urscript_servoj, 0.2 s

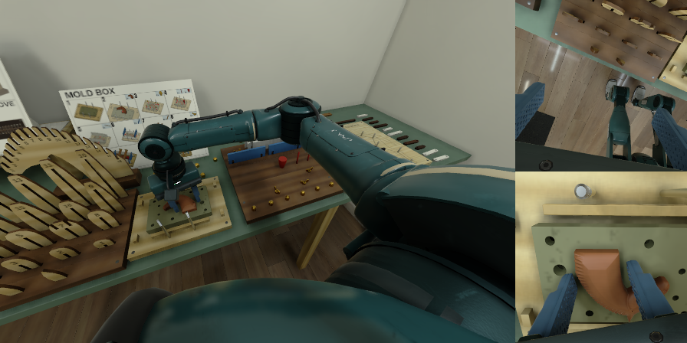R joints 87 17 -93 89 86 -86 -111, 468 -26 28, 1 0 -100, -5 100 0, 52. L joints -25 135 37 90 130 -93 25, 438 325 297, 0 0 -100, 0 -100 0, 110. Torso joints 373. Base. Head -31 43. Camera 100 -43 436, 62 -38 -68, -52 -85 0
servoj([1.5133, 0.3024, -1.6259, 1.5457, 1.5054, -1.4978, -1.9411]) # right
rq_move(135) # right
servoj([-0.4359, 2.3601, 0.6462, 1.5705, 2.2706, -1.6181, 0.4428]) # left
rq_move(0) # left
set_torso([0.373])
set_base([0.000, 0.000, 0.0000])
set_head([-0.5495, 0.7503])

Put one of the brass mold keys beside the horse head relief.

servoj([1.5231, 0.3046, -1.6160, 1.5493, 1.5147, -1.5086, -1.9406]) # right
set_base([0.000, 0.000, -0.0001])
set_head([-0.5477, 0.7499])
